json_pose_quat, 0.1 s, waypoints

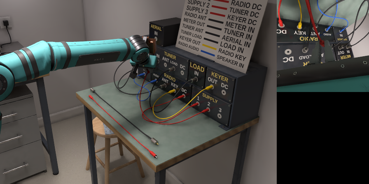R 929 29 173, 66 32 -68, -43 90 0, 10. Camera 15 -841 688, 62 64 -45, 72 -70 -1
{"arm": {"position": [0.929, 0.029, 0.173], "rotation": [0.388, -0.203, 0.895, 0.089], "gripper": 0.010}}

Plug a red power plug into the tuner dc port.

{"arm": {"position": [0.950, -0.006, 0.183], "rotation": [0.398, -0.104, 0.910, 0.047], "gripper": 0.000}}
